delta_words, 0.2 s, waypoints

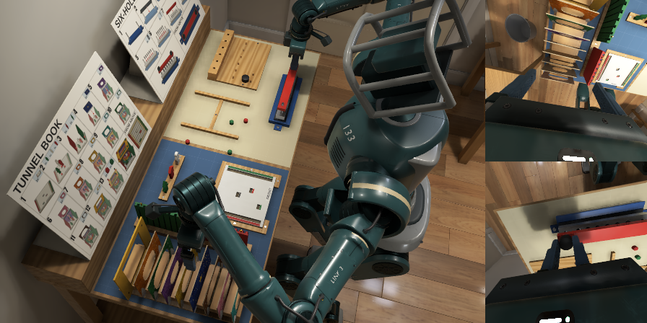R 217 1168 1136, -1 100 -1, -20 -1 -98, 25. L -54 984 425, 1 100 0, 26 0 97, 110. Base. Camera 2067, 3 84 54, 100 -4 0

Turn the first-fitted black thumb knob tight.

R right 0 cw 4 close 25 L right 0 B500500500
